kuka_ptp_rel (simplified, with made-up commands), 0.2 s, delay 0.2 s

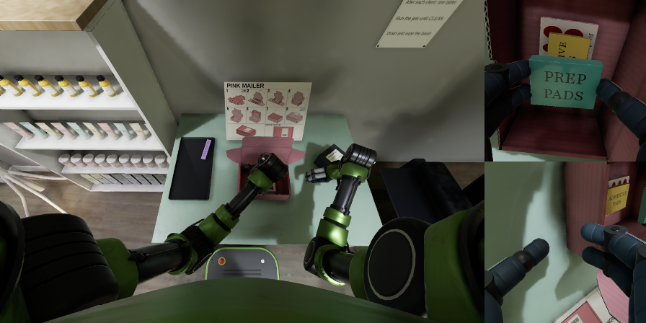R joints 26 2 109 1 -107 -115, 442 -302 107, 6 63 -77, -3 77 63, 28, tips 0 -23 145, 12 22 146, -12 22 146. L joints -46 10 98 -29 -80 -134, 457 -95 97, 0 1 -100, 100 3 0, 54, tips 0 35 145, 12 -36 146, -12 -36 146. Torso joints 672. Base. Head 0 60. Camera 100 -2 861, 50 0 -87, 0 -100 0

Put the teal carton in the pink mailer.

R: GRIP(27.5)
L: PTP_REL {A1 0.01, A2 -0.21, A3 -2.90, A4 -0.35, A5 2.61, A6 1.44}
L: GRIP(38.8)
